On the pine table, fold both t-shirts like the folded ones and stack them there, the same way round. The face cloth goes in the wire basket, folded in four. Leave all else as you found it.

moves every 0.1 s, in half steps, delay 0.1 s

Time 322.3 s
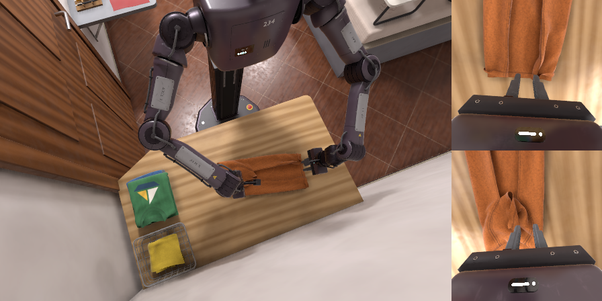C575 R516773281522597507514504401025e442674311 L591776304477597500486497599027e617681372

R499470503e508468497 L499470503e493468490
R498460501e508460497 L501460502e493458490
R499464503e508464497 L498464504e492462491
R501472502e508474497 L499474503e493474493
R499488503 L499488503
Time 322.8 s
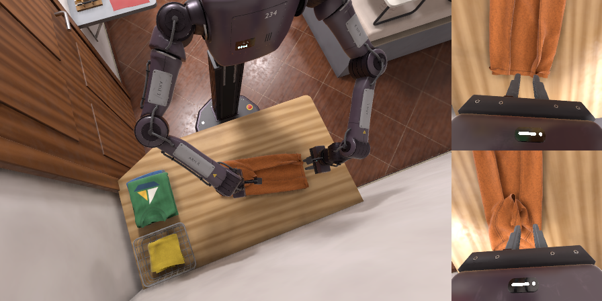C575 R516765281522597507514504401025e443666310 L591768304477597500486497599027e617673371

hold
hold
hold
hold
B501500500
B508501499
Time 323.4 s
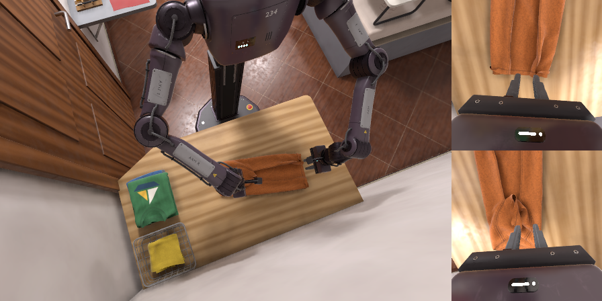C575 R516764281522597507514504401025e442664310 L591768304477597500486497599027e618672372

B519502497
B528502495
B531502495
B528502495
B519502497
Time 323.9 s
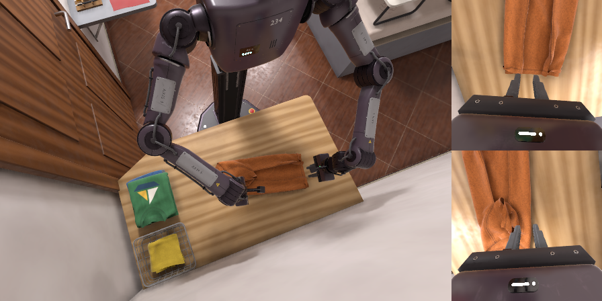C575 R519765270522597507513504401025e446665301 L594768293477597500487496599027e621672360

B508501499
hold
hold
hold
R501504494500500500500
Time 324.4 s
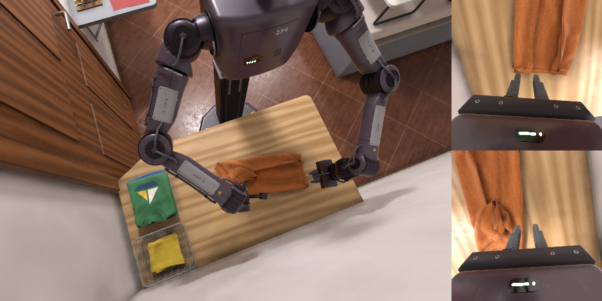C575 R520764267522597506512503401025e446664297 L595767289477597500487497599027e624672356

hold
L500500500
hold
hold
hold
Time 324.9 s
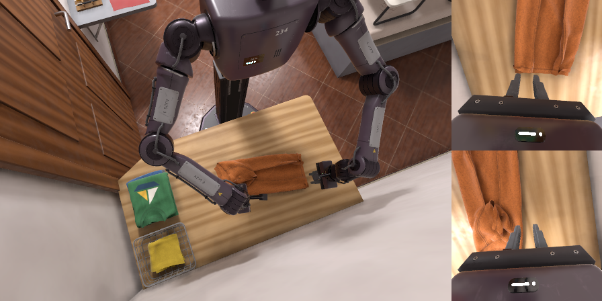C575 R520765266522597506512504401025e447664297 L595768288477597501487496599027e623672355

R493502512498500501540 L492502506499500498540
R488508522499500503540 L482506509499500498540
R483514535499500503540 L473510518501500497540
R479516545498500504540 L467512522499502496540
R474518548498502504540 L462514523498502494540
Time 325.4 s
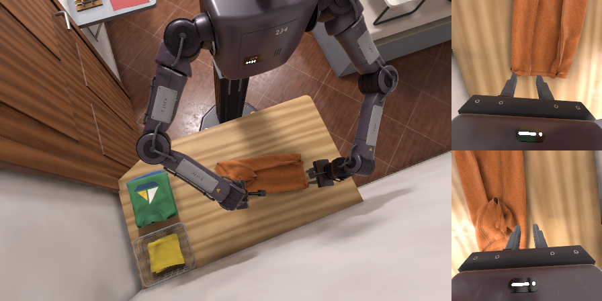C575 R518766270521598506512503401028e444665298 L592769290479598500487497599048e623673356

R476518547498502504540 L464512522497502495540
R476518547498500504540 L464514522498502497529
R476518547498500504534 L464516522499500496500
R476520547496502505500 L463514520499500496500
R477518544 L464514522499502496500
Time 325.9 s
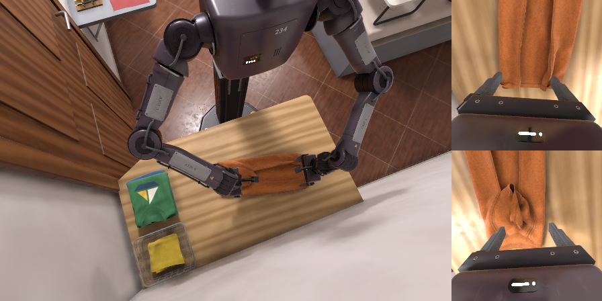C575 R511771283517599503511501401100e437667303 L582774295483599499489499599106e622677359

R482514538498500504500 L472510519498502497500
R486510529 L480506513
L491504508499500498500
R498500504
hold
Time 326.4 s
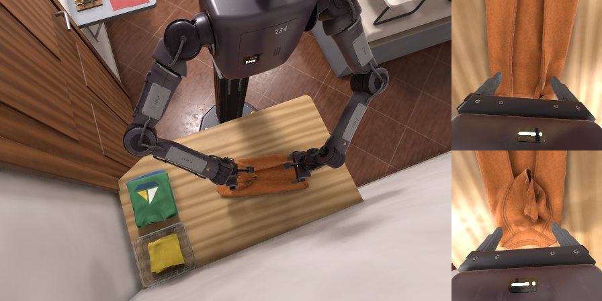C575 R507775292514599501511500401105e433669305 L575776299486599498490500599106e621680359

hold
R499506503 L499504503
R499512503 L499510503
R499520503e514506496 L499518503
R497526502 L501522502
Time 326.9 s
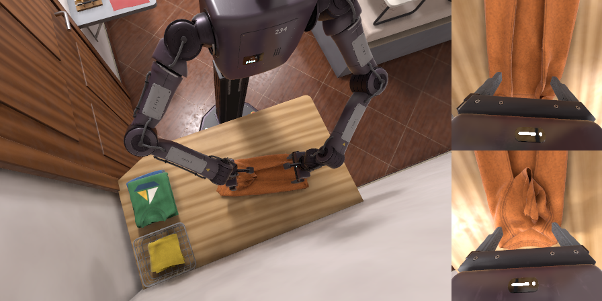C575 R507777291514599501511500401105e434669305 L575778299486599498490500599106e620680359

R496528501 L501524502
R497528502 L499522503
R498522501 L499518503
R497514502 L499514503500500500500
R498506501
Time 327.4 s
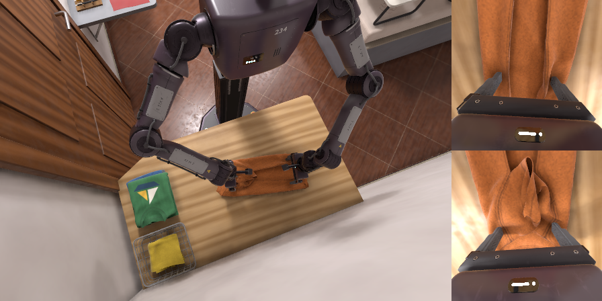C575 R506784291514599502511500401105e436672306 L575784299486599498490500599106e618682359

hold
hold
R499500510500506500500 L502500499500504500500
R500500522500510500500 L502500496500510500500
R499500532500516500500 L503500493500516500500
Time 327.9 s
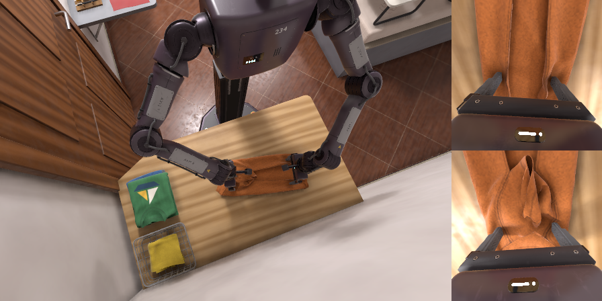C575 R506785293514599501508500400105e436673306 L575785298486599499492500600106e617682358

R499500539500520500500 L502500492500520500500
R503500544500520500500 L502500489500520500500
R504500543500522500500 L502500489500522500500
R506500542500522500500 L501500490500522500500
R506500542500522500500 L498500489500522500500
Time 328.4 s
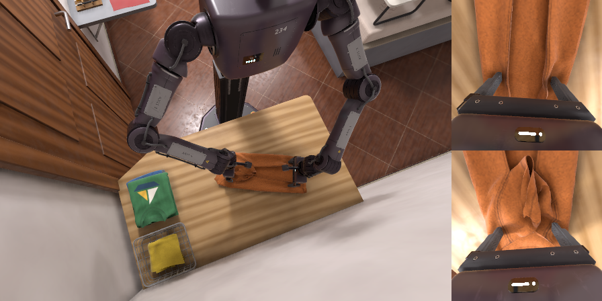C575 R506785303514599498489500401105e433675309 L576785296486599502511500599106e614681354

R506500542500522500500 L496500491500522500500
R509500542500520500500e503510505 L496500491498522501500
R510500541500520500500 L496500491498522501500
R510500541500522500500 L494500492500522500500
R510500541500522500500 L493500493500522500500
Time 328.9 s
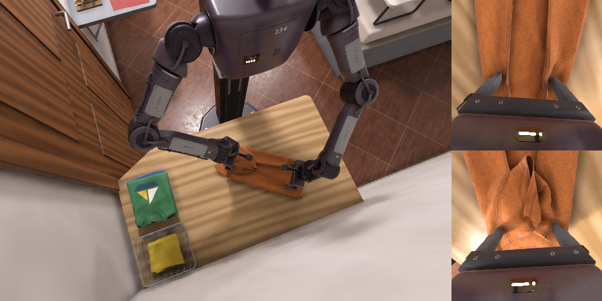C575 R508785314513599496469500405105e432678312 L575785292486599504531500595106e610679349

R512500540500520500500 L490500492500522500500
R515500541500520500500 L490500492499522498500
R515500541500522500500 L488500493500522500500
R515500538500522500500 L488500493500520500500
R515500538500522500500 L488500493500520500500
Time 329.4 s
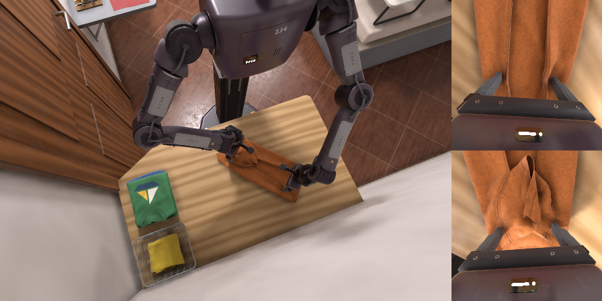C575 R512785325512599493450500414105e433683316 L573785290488599507550500586106e604677344

R518500538500520500500 L487500494498522501500
R517500537500520500500 L485500496500522500500
R519500536500522500500 L483500497500522500500
R519500536500522500500 L483500497500522500500
R520500534499520498500e521520513 L484500498500522500500
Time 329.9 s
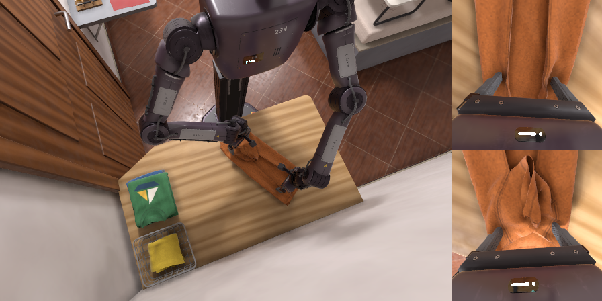C575 R517785334510599491433500426105e437689320 L569785288490599509567500574106e597676340

R520502534500520500500e521520513 L481500501500522500500
R522500533500522500500 L481500501500522500500
R522500533500522500500 L481500501500522500500
R522500533500522500500 L478500503500522500500
R525500531500522500500 L477500506500522500500
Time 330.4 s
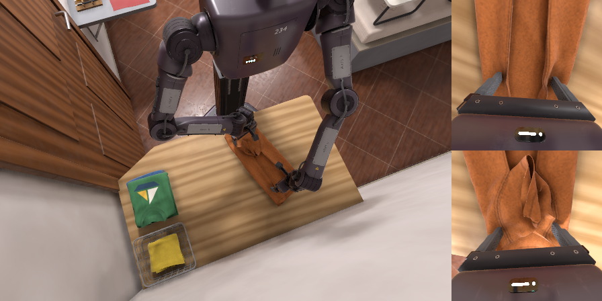C575 R523785343508599489419500441105e442696326 L564785286492599511581500559106e590675337

R524500529500520500500 L480500506500522500500
R526500528500520500500 L477500506500522500500
R526500528499522498500 L477500506500522500500
R525500527499522498500 L477500508500520500500
R519500521500516500500 L481500508500518500500
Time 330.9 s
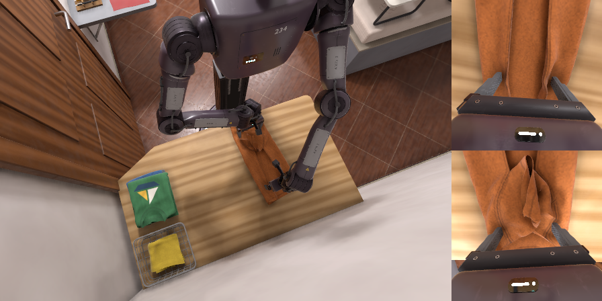C575 R530785351506599487409500459105e447702333 L559785287495599513591500541106e583674336

R514500514500510500500 L486500507501514502500
R508500509500506500500
L496500505
R501500502
hold
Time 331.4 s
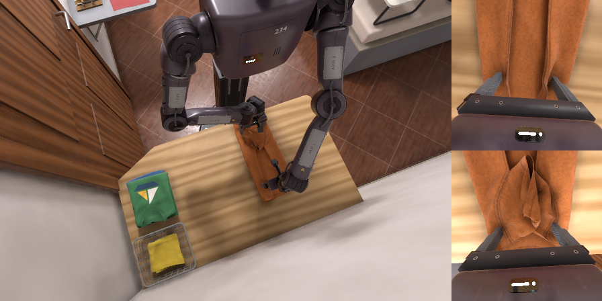C575 R532785353505599487406500466105e450704337 L556785287495599513594500534106e580674335

R501498502 L499498506
R501480502 L499484506
R502460499 L499470506
R501454497500496500500 L501462504498496501500
R501458494498492501500 L501466504500492500500
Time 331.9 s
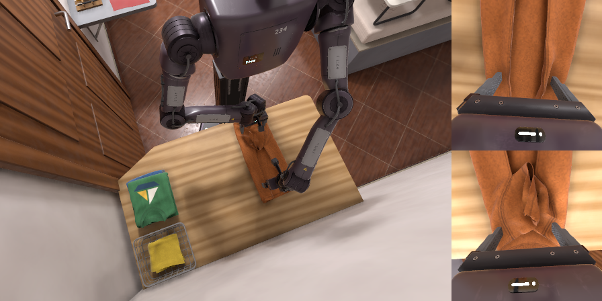C575 R533779353505599488406500466105e448705340 L556781287495599513594500534106e584673335

R501474497498494501500 L502478503500494500500
R500492500
hold
R500500500
R500498500500498500492 L499498503500498500492
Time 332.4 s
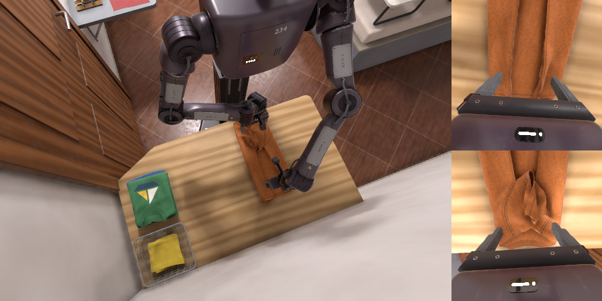C575 R533775352505599487407500462105e446706345 L556777287495599513593500537106e589671335

R501494490500486500500 L504496502500486500500
R499492477500472500500e499498488 L509494503500476500500
R496492464500466500500e499496484 L516494502500470500500
R495492453500466500500 L519496499500470500500
R495494448500468500492 L521496498500470500492
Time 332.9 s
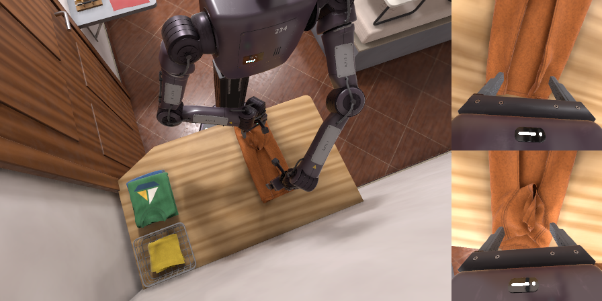C575 R532773345508599489417500444097e446705343 L559777287492599512584500554098e593671336

R493494442500468500500 L522494500500470500500
R494496437500468500492 L526494499500470500492
R496496433500466500500 L525496498500470500500
R497496430498466501492 L523498499500470500492
R497496430498468501500 L525498498500470500500
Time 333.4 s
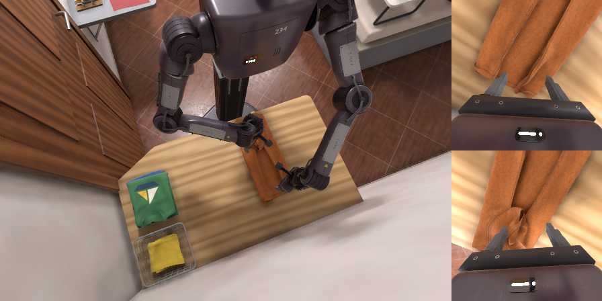C575 R531772328511599492439500420075e445702335 L565776286489599509565500576075e599672339

R502496431500468500492 L522498497500470500492
R506498436500468500500e515478454 L519498497500470500500
R511498440500468500492 L515498497500470500492
R513500443500468500500 L515498497499468498500
R516500444500470500492 L513500498499468498492
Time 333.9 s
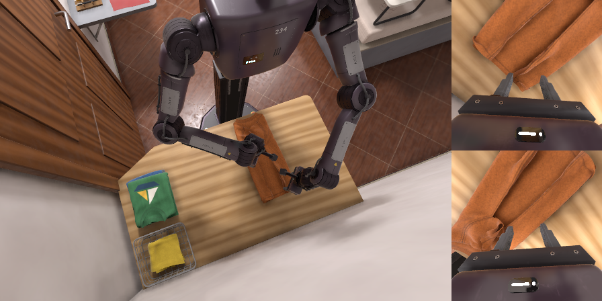C575 R532772309513599496467500406057e447697323 L571776284487599506540500592058e604674342

R516502444500472500500 L511500498498468501500
R514504442500472500492 L511500495498468501492
R516506441500470500500 L511502495500468500500
R518508440499470498492 L511504498500466500492
R518510440499470498500 L509504496500466500500
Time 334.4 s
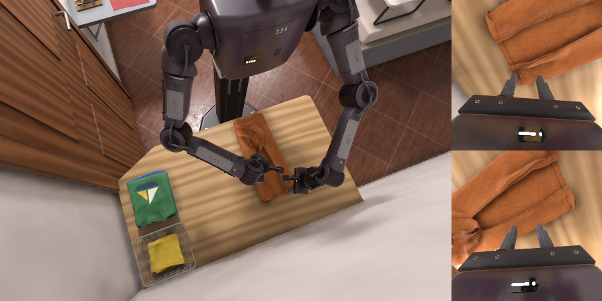C575 R537773292514599500495501400035e455692315 L574776283486599501509500600035e607676345

R518512440498470501500 L508502494500468500500
R521512438498470501500 L507504496500468500500
R520514436500470500500 L508506497500466500500e497502499
R519514439500472500500 L507506496500468500500
R517510450497478499500 L506502494500474500500
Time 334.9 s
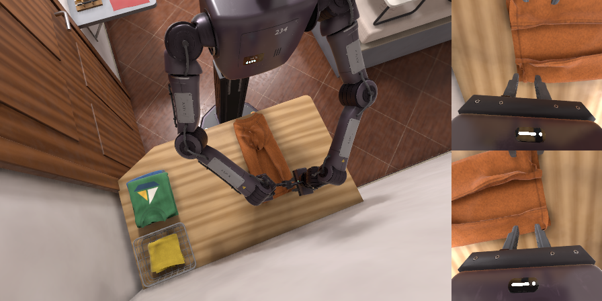C575 R542777275513599504524501403033e469686307 L576778281486599497477500597034e608678347

R511506466497484499500 L503502498500482500500
R504502485
R501498497 L498498504499498498500
R497498502500500500500
L499498503500500500500
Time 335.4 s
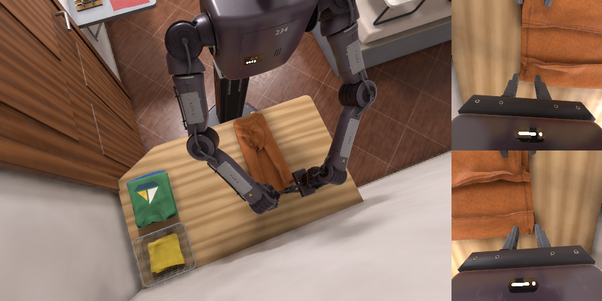C575 R545779268513599505534500406033e479682305 L577779280487599495466500594034e608678347

hold
hold
hold
hold
L498496504
R497498507
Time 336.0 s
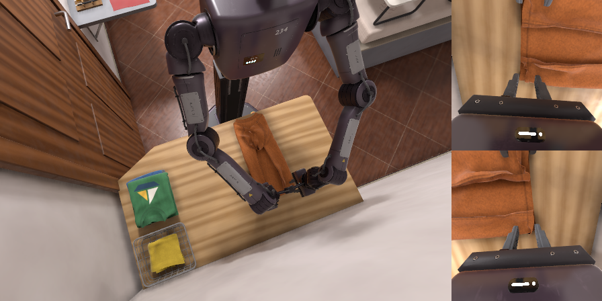C575 R545779268513599505534500406033e479682305 L577779280487599495466500594034e608678347

hold
hold
hold
R498502501 L498502504
R499506503 L496508505
R499510506 L497512507
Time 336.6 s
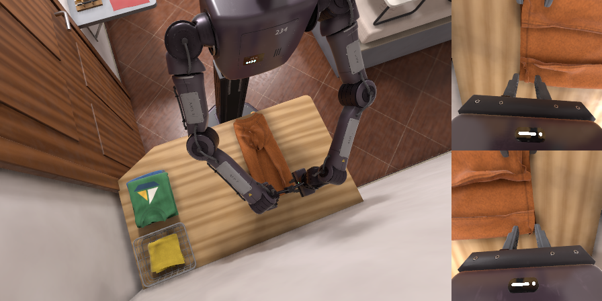C575 R545780268513599505533500406033e479682305 L577779280487599495466500594034e608679347

R499516506 L497516507
R498518504 L496518508
R499516506 L497516507
R499512506500500500497 L499512506
R498508504 L499508506
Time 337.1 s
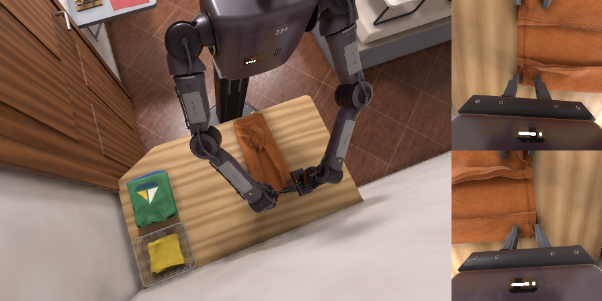C575 R545784269513599505534500406033e481683307 L576784281487599496466500594034e606680347

L498504504500500500497
R498500504500500500496
hold
R499500503497500499503 L499500503
hold
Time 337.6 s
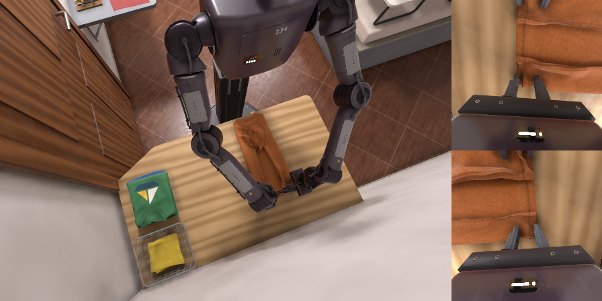C575 R545785269513599505534500406029e482684307 L576785281487599496466500594031e605681347

R498500501500500500500
R498500501
L499500503500500500503
hold
hold
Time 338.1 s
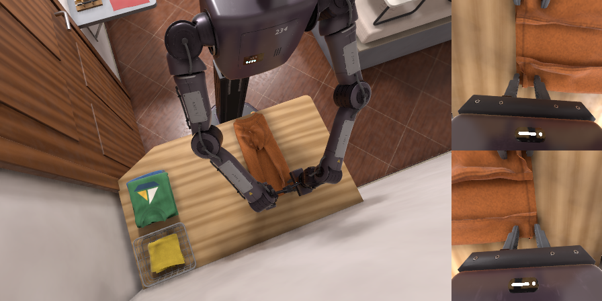C575 R545785269513599505534500406032e482684307 L576785281487599496466499594031e605681347

R495500511500500500492 L498500508497500499492
R494500516 L494500513497500499492
L496500512500500500500
hold
hold
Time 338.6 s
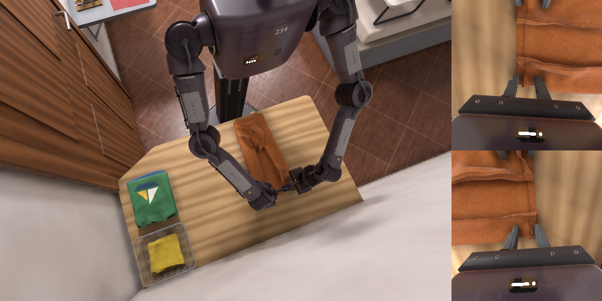C575 R544785271513599505534500406028e480684307 L576785283487599495466500594031e606681349

R497498502500500500492 L499500503500500500492
hold
R498500501500500500497
hold
hold
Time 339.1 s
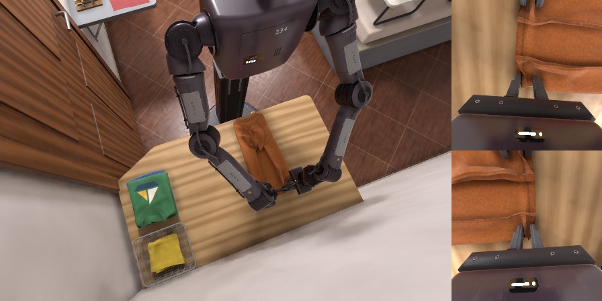C575 R544785271513599505534500406014e480684307 L575785283487599496466500594024e606681349

L499500503500500500497
hold
R498500504499500498494 L499500503500500500494
R495500511 L497500509
R493500514500500500497 L494500513499500498496
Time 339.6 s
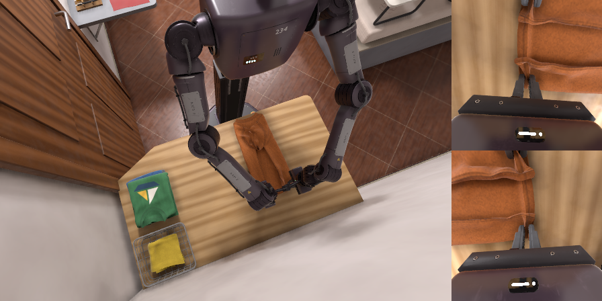C575 R544785271513599505534500406008e480684307 L575785283487599496466500594010e606681349

hold
L499500506500500500497
hold
R498502504500500500497
R498498504497500499500 L501498504497500499500
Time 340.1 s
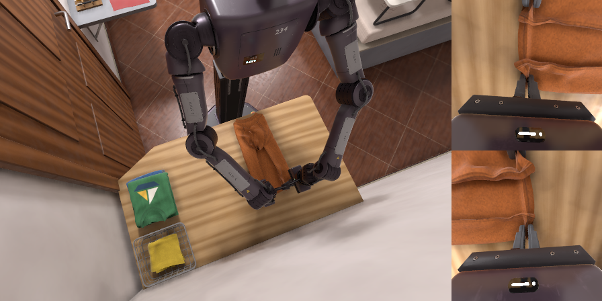C575 R544785272513599505534500406005e478685307 L575785284487599495466500594005e607682350

R497490502492500498500 L501488504492500498500
R498478504485500496500 L501476504484500494500
R497462509476500492500 L497464507477500491500
R494454516472500490500 L494454513472500490500
R492450520473500489500 L493450519472500490500
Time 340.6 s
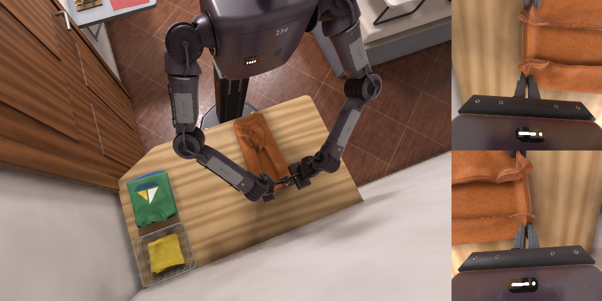C575 R543779273517598491534485407005e467687308 L575779285492598482467515593005e615682356

R491452526476500489500 L492452524476500492500
R489456531478500493500 L488456529478500493500
R489458534481500493500e450488504 L486460533481500493500
R487462538484500494500 L487462538484500494500
R485466539487500494500 L486464540487500494500
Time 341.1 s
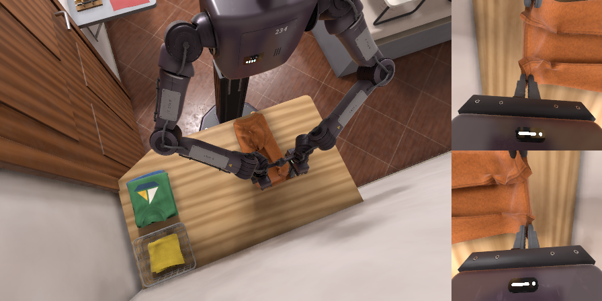C575 R540767281525592471532464412005e448686310 L572767293499592461468537588005e627679368

R484470542488500496500 L486468543488500496500
R484470544488500496500 L484472544489500498500
R483474547491500497500 L484476544491500497500e516488516
R482478548493500497500 L483478547492500496500
R482480548493500497500 L482480548493500497500
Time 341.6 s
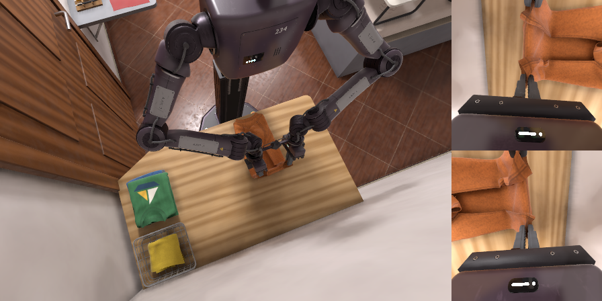C575 R536759293528588462530454416005e438683313 L568759305502588452470546583005e633676376

R482484548493500497500 L483484550494500499500
R483486550 L483486550496500498500
R483488550497500499500 L481488551
R481492551497500499500 L481492551497500499500
R481494551497500499500 L481496551
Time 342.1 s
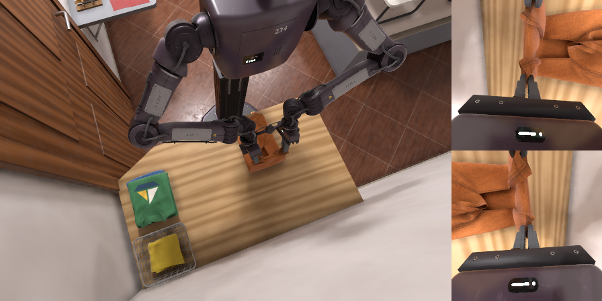C575 R531755307530586458529450418005e431680314 L563755318504586449470550582005e636674381

R481498551 L481498551
R482500553500500500500 L481500551
R482502553 L479502552502500499500e498486468
R482504553503500501500 L481504551503500501500
R481508551504500502500 L481508551504500502500
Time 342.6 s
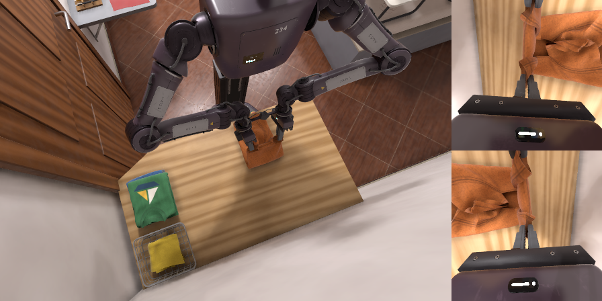C575 R526755321530586458529450418005e433675310 L558755332503586449470550582005e637671376

R481512554506500501500 L482512553506500501500
R481516551507500503500 L482514553506500501500
R482518548507500503500 L481518551507500503500
R482522548507500503500 L482522548509500503500
R483526547509500503500 L484528549511500502500
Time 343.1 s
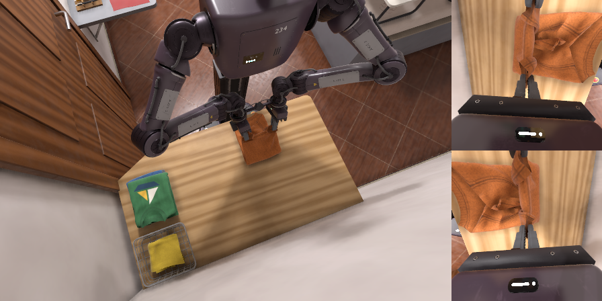C575 R521759334528589464530456415005e439675306 L553759346502589454470544584005e633670366

R483532547512500504500 L487530545511500505500
R484536542512500504500 L484534542511500505500
R487538535513500506500 L486540536513500506500
R489542531516498506500 L487544530516502506500
R491546526519498507500e462530554 L492546524519502507500
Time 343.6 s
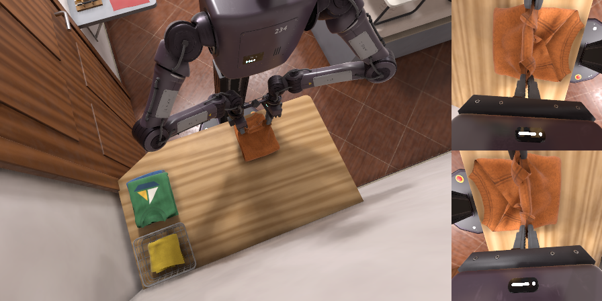C575 R518769345523594474532468411005e437681312 L549769356498594465468533589005e631678373

R492546517521500506500 L496546519519500507500
R494538509518500505500 L501538512516500506500
R496528505512500504500 L501526504512500504500
L499512503508500502500
R498502501 L499502503
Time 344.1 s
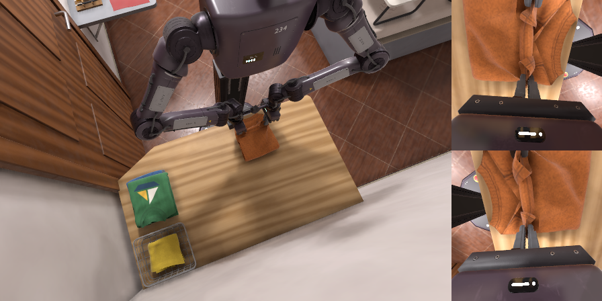C575 R516779348519597488533482407005e430688323 L548779359493597479467518593005e630685387

L499500503
hold
R499500503
R499500503501500502500
L501500502
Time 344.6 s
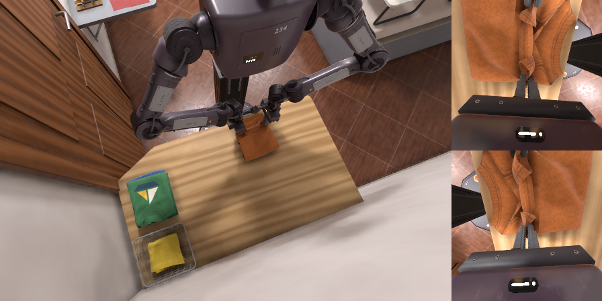C575 R516779348519597488534482407005e430688324 L548779359493598479467517593005e630685387

L501502502
hold
hold
R498500501500500500519 L498498501500500500519
hold
L499500503
